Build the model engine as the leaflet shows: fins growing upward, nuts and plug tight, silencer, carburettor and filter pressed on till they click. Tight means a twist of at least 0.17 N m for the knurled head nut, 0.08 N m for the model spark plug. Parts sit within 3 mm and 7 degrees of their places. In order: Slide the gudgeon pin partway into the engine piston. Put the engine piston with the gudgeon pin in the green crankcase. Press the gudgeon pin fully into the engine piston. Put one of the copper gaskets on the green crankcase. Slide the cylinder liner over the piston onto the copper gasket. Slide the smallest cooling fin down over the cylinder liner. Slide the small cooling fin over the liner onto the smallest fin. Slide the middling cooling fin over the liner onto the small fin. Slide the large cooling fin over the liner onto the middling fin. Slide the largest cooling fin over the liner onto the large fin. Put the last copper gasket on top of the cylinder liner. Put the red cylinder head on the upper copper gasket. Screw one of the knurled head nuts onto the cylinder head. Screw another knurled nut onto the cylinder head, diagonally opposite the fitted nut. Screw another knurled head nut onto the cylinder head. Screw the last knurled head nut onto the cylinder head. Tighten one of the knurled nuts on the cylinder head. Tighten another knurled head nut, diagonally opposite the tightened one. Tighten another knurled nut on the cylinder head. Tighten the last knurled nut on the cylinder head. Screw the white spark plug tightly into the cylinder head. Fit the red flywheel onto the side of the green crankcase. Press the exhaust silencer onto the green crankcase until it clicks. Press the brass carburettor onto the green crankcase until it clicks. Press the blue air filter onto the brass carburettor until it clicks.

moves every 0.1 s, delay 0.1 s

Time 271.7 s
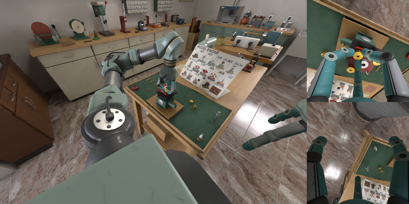C545 R575560273500600500448500586142t500418647i571541647m429541647e609518214 L517590364500600500400500503018t500517646i515492646m485492646e451554365 E559545

L500499500500570500500
L500499500500570500500
L500499499500570499500
L500499499501570499500
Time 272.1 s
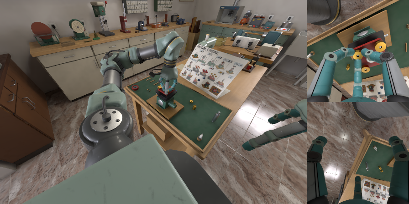C545 R575560273500600500448500586142t500418647i571541647m429541647e609518214 L517590365500600500433500575018t500517646i515491646m485492645e451552365 E559545

L500499499501570499500
L501499499501570500500
L501499499500570500500
L501499499500570500500
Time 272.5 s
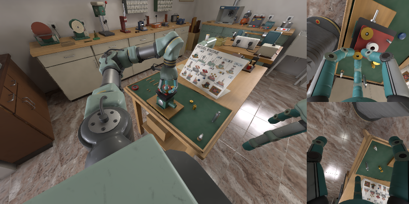C545 R575560273500600500448500586142t500418647i571541647m429541647e609518214 L517590365500600500508500600018t500517646i515491646m485491646e450551364 E559545

L501499499500570500500
L501499499501570500500
L501499499501570500500
L501499498500570500500
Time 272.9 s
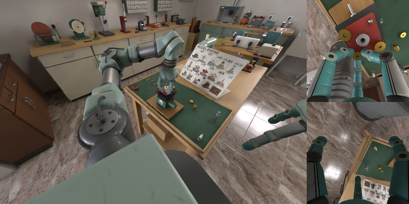C545 R575560273500600500448500586142t500418647i571541647m429541647e609518214 L518590365500600500584500555018t500516646i515491646m485491646e450549364 E559545

L500499498500570500500
L500499498500570500500t500492496i487508492m512508493
L500499498500570500500
L500499498500570500500
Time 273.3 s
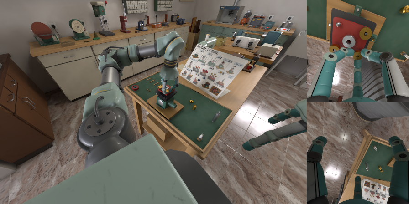C545 R575560273500600500448500586142t500418647i571541647m429541647e609518214 L518590364500600500597500478018t500516646i514490646m485491646e450548364 E559545

L500499498500570500500
L500499498500570500500
L500499498500570500500i489509494
L500499498500570500500
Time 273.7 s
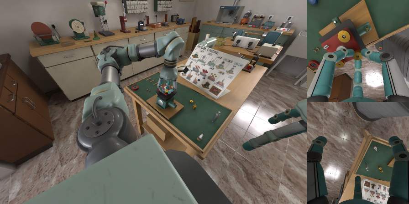C545 R575560273500600500448500586142t500418647i571541647m429541647e609518214 L518591364500600500551500414018t500517646i514490645m484492646e449547364 E559545

L500499499500570500500e498493499
L500499499500566500500t500493497i492506495m510505495
L499499499500547500500t500498499i497502499m504501499
L500499498500526500500t500501500i501499500m499499500
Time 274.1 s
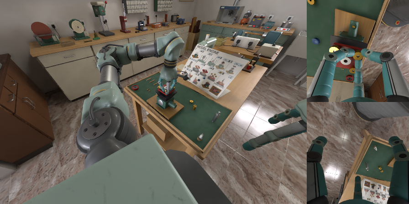C545 R575560273500600500448500586142t500418647i571541647m429541647e609518214 L518591364500600500484500401018t500517646i514491646m484492646e449546364 E559545

Lt500501500i502498500m498499500
Lt500502500i502498500m498498500
Li502499500m499499500
L499498499
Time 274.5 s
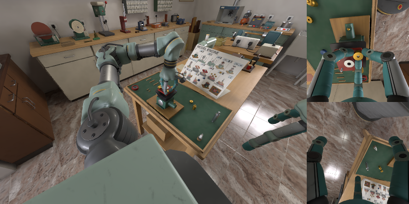C545 R575560273500600500448500586142t500418647i571541647m429541647e609518214 L518591364500600500462500408024t500520646i516489646m481491646e449545364 E559545

L499495499
L499492499500496500500t500501500i502500500m500499500
L500492498500477500500t500502500
L500494498500455500500m499499500
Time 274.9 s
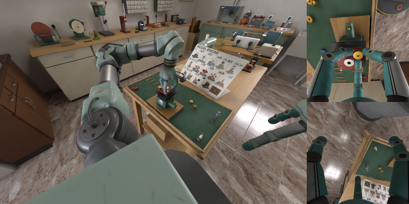C545 R575560273500600500448500586142t500418647i571541647m429541647e609518214 L517589364500600500467500405026t500521646i518489646m481490646e449545364 E559545

L500497498500438500500i501500501
L500499499500432500500
L500499499500431499500
L500499499501430500500
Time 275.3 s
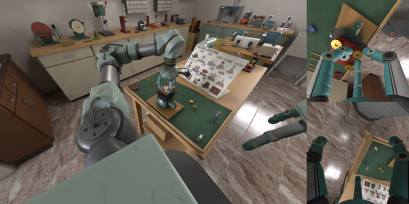C545 R575560273500600500448500586142t500418647i571541647m429541647e609518214 L518589364500600500530500405028t500522646i519489647m481489646e449546364 E559545

L500498499500430500500
L500498499500430500500
L500498499500430500500
L500499499500430500500
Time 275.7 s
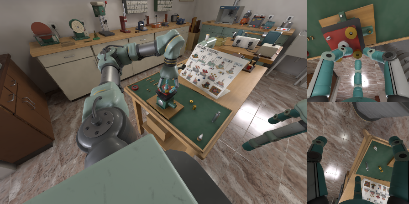C545 R575560273500600500448500586142t500418647i571541647m429541647e609518214 L518589364500600500590500456028t500522646i519489647m480489646e450547364 E559545

L499498499500430500500
L499498499500430500500
L499498499501430500500
L499499499500429500500
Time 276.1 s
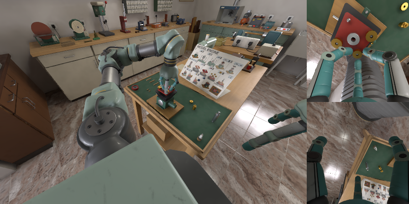C545 R575560273500600500448500586142t500418647i571541647m429541647e609518214 L518589365500600500594500535028t500522646i519489647m480489646e450549364 E559545

L500499499500430500500
L500499499500430500500
L500499499500430500500
L499498498500430500500
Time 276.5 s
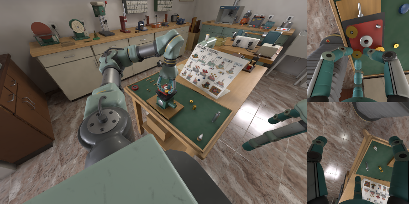C545 R575560273500600500448500586142t500418647i571541647m429541647e609518214 L518589365500600500539500592028t500522646i519489647m480489646e450550364 E559545

L499498498500430500500e502503500
L499498498500430500500
L499499498500430500500
L499499498500430500500
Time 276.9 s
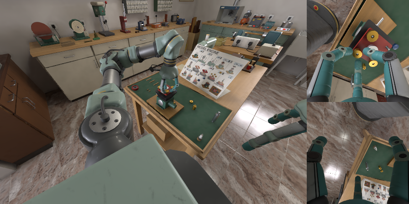C545 R575560273500600500448500586142t500418647i571541647m429541647e609518214 L517589365500600500460500592028t500522646i519489647m480489646e450552364 E559545

L500499498500430500500
L500498498500430500500
L500498498500430500500
L499498498500429500500
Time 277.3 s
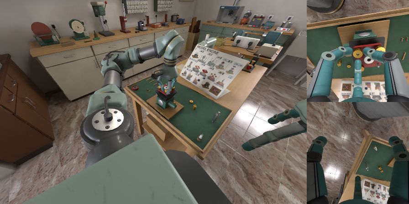C545 R575561273500600500448500586142t500418647i571541647m429541647e609518214 L517589364500600500403500525028t500522646i519489647m480489646e451554365 E559545

L499499498500429500500
L500499498500433500500
L500499498500453500500
L500498499500475500500
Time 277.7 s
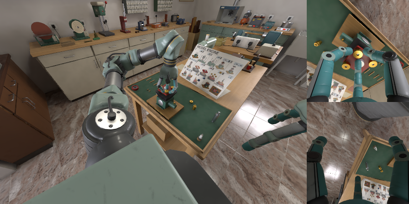C545 R575561273500600500448500586142t500418647i571541647m429541647e609518214 L517589364500600500410500457028t500522646i519489647m480489646e452556365 E559545

hold
hold
hold
L499502498
L499505498t500497501i496503500m503501501
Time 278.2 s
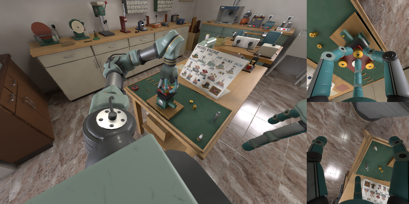C545 R575561273500600500448500586142t500418647i571541647m429541647e609518214 L517589364500600500416500445028t500522646i519489647m480489646e453557365 E559545

L499505498t500496501i495503500
L499503498t500495500i495503500m503502501
Lt500494500i499501500m498499501
Lt500498499i496502498m502501499
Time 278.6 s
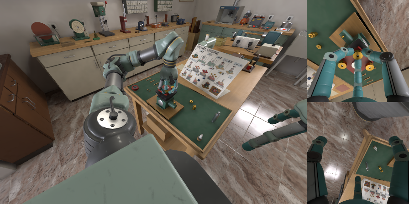C545 R575561273500600500448500586142t500418647i571541647m429541647e609518214 L517591364500600501416500445021t500517648i516491647m483490646e452558365 E559545

Lt500494497i491505495m507504496
Lt500491495i486508493m513507494
Lt500489495i485508492m514508493
L500500499500503500500
L500500499500522500500m513507494
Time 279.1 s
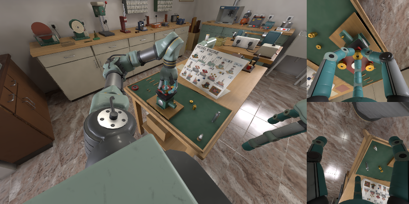C545 R575561273500600500448500586142t500418647i571541647m429541647e609518214 L517591364500600500416500445018t500517646i515492647m484491645e452558365 E559545

L500500499500544500500
L500499499500562500500
L500499499500568500500
L500499500500570500500
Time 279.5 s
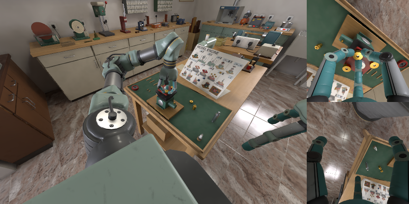C545 R575561273500600500448500586142t500418647i571541647m429541647e609518214 L517591364500600500402500480018t500517646i514490646m484492646e451556365 E559545

L500499500500570500500m515505493
L500499500500570500500
L500499499500570500500
L500499499500570500500
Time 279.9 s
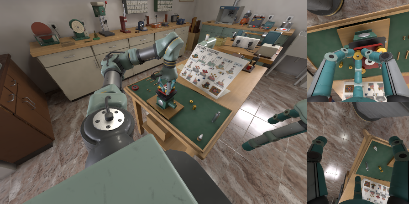C545 R575561273500600500448500586142t500418647i571541647m429541647e609518214 L517591364500600500418500557018t500517646i514490646m484492646e451554365 E559545

L501499499500570500500i487510493m514505494
L501499499501570500500
L501499499501570500500
L500499499500570499500
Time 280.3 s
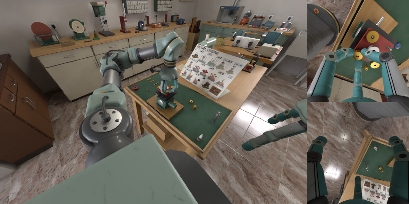C545 R575561273500600500448500586142t500418647i571541647m429541647e609518214 L517591364500600500485500599018t500517646i515491647m485492646e450552364 E559545

L500499498500570500500
L500499498500570500500
L501499498501570500500
L500499498500570500500
